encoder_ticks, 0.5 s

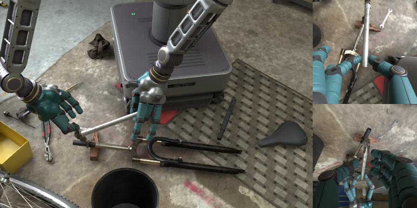R joints 52 101 -11 32 16 58 111, 469 -512 250, -8 50 -86, -99 -16 0, 38, tips 0 -34 232, 37 31 235, 0 32 235, -37 32 234. L joints -5 116 5 69 19 -8 -12, 448 -242 212, 3 -37 -93, -100 -8 0, 14, tips 0 23 231, 37 -124 233, 0 -20 234, -37 -123 232. Torso joints 21. Camera 1372 -421 1402, -62 18 -76, 20 98 7
2640,3200,1927,2415,2228,2708,3309,38,0,-34,232,37,31,235,0,32,235,-37,32,234,1992,3373,2107,2834,2262,1953,1913,14,0,23,231,37,-124,233,0,-20,234,-37,-123,232,21

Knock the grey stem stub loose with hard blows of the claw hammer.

2561,3140,1891,2684,2250,2330,3370,38,0,-34,231,37,32,235,0,32,235,-37,32,234,1993,3374,2107,2834,2261,1954,1913,0,0,16,229,37,-124,233,0,-8,230,-37,-123,232,21
